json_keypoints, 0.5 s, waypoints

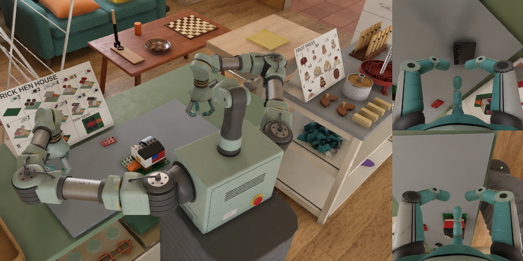R 449 -205 982, 0 -1 -100, -93 38 0, 31, tips 0 -24 132, 20 12 133, -20 12 133. L 529 371 895, 0 0 -100, 31 95 0, 33, tips 0 24 133, 21 -13 133, -21 -13 133. Base. Camera -549 553 1965, 61 -46 -65, -56 -83 6
{"right": {"points": [448.8, -203.7, 1102.5, 472.8, -214.2, 982.6, 425.3, -194.9, 982.4], "thumb": [0.0, -23.9, 132.5], "index": [20.5, 11.8, 132.6], "middle": [-20.3, 11.7, 132.6]}, "left": {"points": [529.0, 371.2, 1015.3, 537.1, 396.3, 895.3, 520.9, 346.1, 895.3], "thumb": [0.0, 24.0, 132.8], "index": [21.1, -12.5, 132.7], "middle": [-21.2, -12.5, 133.1]}, "base": [0.0, 0.0, 0.000]}

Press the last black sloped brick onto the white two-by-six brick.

{"right": {"points": [443.0, -312.0, 1077.9, 467.0, -322.1, 958.0, 419.4, -302.7, 957.8], "thumb": [0.0, -23.1, 132.0], "index": [20.6, 12.0, 132.6], "middle": [-20.4, 11.7, 132.5]}, "left": {"points": [528.9, 370.6, 1015.5, 536.9, 395.7, 895.5, 520.8, 345.6, 895.6], "thumb": [0.0, 23.9, 132.8], "index": [21.2, -12.6, 132.7], "middle": [-21.2, -13.1, 133.0]}, "base": [-0.1, 0.0, 0.000]}
